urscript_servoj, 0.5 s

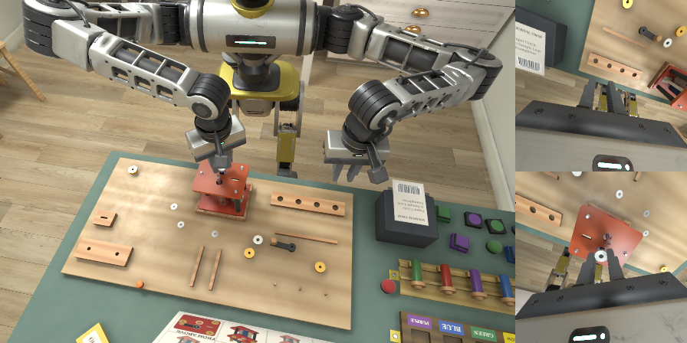R joints 121 22 -110 107 -64 76 47, 378 -50 163, 0 -1 -100, 50 -87 0, 21. L joints 99 53 -82 111 101 -102 -121, 402 219 184, 0 0 -100, 0 -100 0, 21. Torso joints 341. Base. Camera 758 60 742, -53 -4 -84, -7 100 0
servoj([2.1073, 0.3919, -1.9162, 1.8712, -1.1211, 1.3321, 0.8131]) # right
rq_move(205) # right
servoj([1.7329, 0.9315, -1.4362, 1.9355, 1.7574, -1.7806, -2.1075]) # left
rq_move(206) # left
set_torso([0.341])
set_base([0.000, 0.000, 0.0000])

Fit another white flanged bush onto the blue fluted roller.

servoj([2.0910, 0.3898, -1.9281, 1.8762, -1.1404, 1.3145, 0.8187]) # right
rq_move(232) # right
set_base([0.000, 0.000, -0.0001])
